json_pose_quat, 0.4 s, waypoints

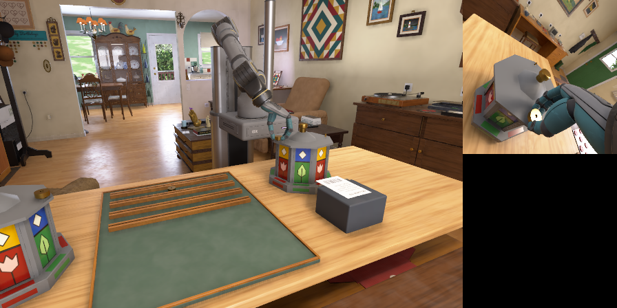R 476 -121 161, 0 0 -100, 65 76 0, 16, tips 10 23 105, 20 52 105, 5 51 105. Base. Camera 1178 -589 381, -87 38 -32, 40 92 -2
{"arm": {"position": [0.476, -0.121, 0.161], "rotation": [0.002, -0.348, -0.938, 0.001], "gripper": 0.016, "thumb": [0.010, 0.023, 0.105], "index": [0.020, 0.052, 0.105], "middle": [0.005, 0.051, 0.105]}, "base": [0.000, 0.000, 0.000]}

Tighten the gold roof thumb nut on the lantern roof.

{"arm": {"position": [0.475, -0.122, 0.162], "rotation": [0.003, -0.703, -0.711, -0.002], "gripper": 0.001, "thumb": [0.017, 0.044, 0.098], "index": [0.019, 0.044, 0.102], "middle": [0.005, 0.043, 0.102]}}
